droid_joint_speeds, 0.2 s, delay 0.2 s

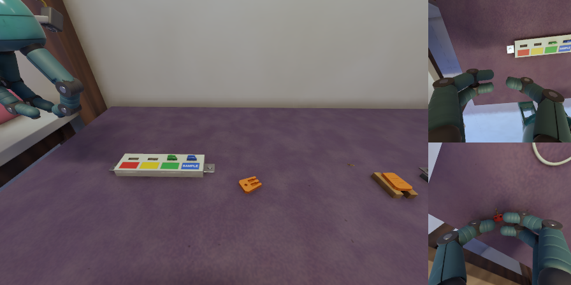R joints 29 96 -59 64 -62 57 110, 294 -707 0, 0 1 -100, 77 64 1, 9, tips 0 -15 130, 12 13 131, -12 8 129. L joints 86 74 -77 116 -87 80 -40, 415 240 132, -1 0 -100, -18 -98 0, 18, tips 0 18 130, 12 -17 131, -12 -17 130. Torso joints 474. Base. Head 0 36. Camera 195 0 242, 81 0 -59, 0 -100 0

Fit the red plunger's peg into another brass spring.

[0.00, 0.00, 0.00, 0.00, 0.00, 0.00, 0.00, 0.78, 0.000, 0.000, 0.000, 0.000, 0.000, 0.000, 0.000, 0.000, 0.000, 0.00, 0.00, 0.00, 0.00, 0.00, 0.00, 0.00, 0.85, 0.000, 0.000, 0.000, 0.000, 0.000, 0.000, 0.000, 0.000, 0.000, 0.000, 0.000, 0.000, 0.00, 0.00, 0.00]
